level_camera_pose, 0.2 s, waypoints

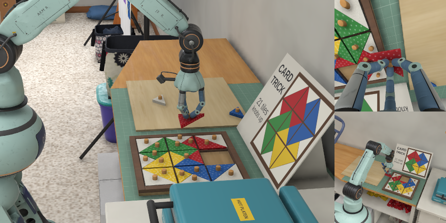R 80 757 1618, 0 100 0, 58 0 82, 8, tips 0 -11 146, 10 6 146, -10 6 146. Base. Camera 842, 1 42 91, 100 -2 0
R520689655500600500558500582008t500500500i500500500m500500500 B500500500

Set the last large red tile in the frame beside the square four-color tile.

R526689640500600500557500582000t500514492i482489488m518490488
